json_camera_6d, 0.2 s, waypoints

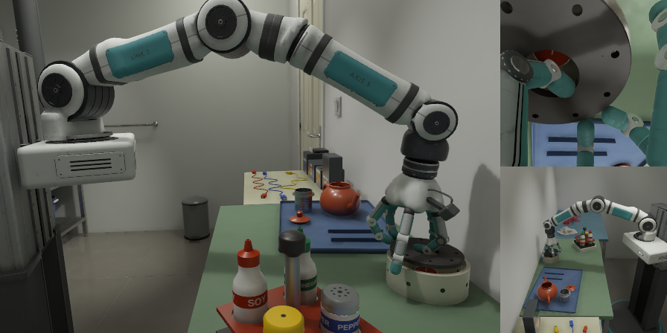R 302 158 668, -7 96 28, -67 -26 70, 37, tips 0 -26 133, 89 -29 145, 14 23 133, -14 23 132, -89 -29 145. Base. Camera 348, -4 -98 -17
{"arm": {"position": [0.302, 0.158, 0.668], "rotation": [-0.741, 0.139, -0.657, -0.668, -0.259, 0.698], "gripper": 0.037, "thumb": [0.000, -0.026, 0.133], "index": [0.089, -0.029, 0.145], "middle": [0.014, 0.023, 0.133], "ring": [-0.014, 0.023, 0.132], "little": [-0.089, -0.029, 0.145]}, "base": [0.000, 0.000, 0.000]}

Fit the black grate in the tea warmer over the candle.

{"arm": {"position": [0.304, 0.163, 0.669], "rotation": [-0.741, 0.137, -0.658, -0.668, -0.252, 0.700], "gripper": 0.022, "thumb": [0.000, -0.017, 0.128], "index": [0.089, -0.029, 0.145], "middle": [0.011, 0.013, 0.127], "ring": [-0.010, 0.014, 0.128], "little": [-0.089, -0.029, 0.145]}, "base": [0.000, 0.000, 0.000]}
